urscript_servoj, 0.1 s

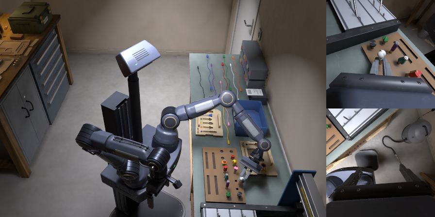R joints -27 -11 -21 97 -24 96 5, 312 -318 357, 0 0 -100, 0 -100 0, 110. L joints 28 59 30 70 1 69 -101, 545 142 74, -17 -74 -65, -99 12 12, 11. Torso joints 537. Base. Camera 685 -892 1426, -39 64 -66, 85 52 0
servoj([-0.4724, -0.1980, -0.3626, 1.6866, -0.4188, 1.6744, 0.0815]) # right
rq_move(0) # right
servoj([0.4820, 1.0272, 0.5170, 1.2268, 0.0213, 1.2070, -1.7546]) # left
rq_move(229) # left
set_torso([0.537])
set_base([0.000, 0.000, 0.0000])

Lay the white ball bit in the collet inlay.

servoj([0.4764, 0.9351, 0.4273, 1.2839, 0.0509, 1.1409, -1.5145]) # left
rq_move(236) # left
set_base([0.000, 0.000, -0.0002])
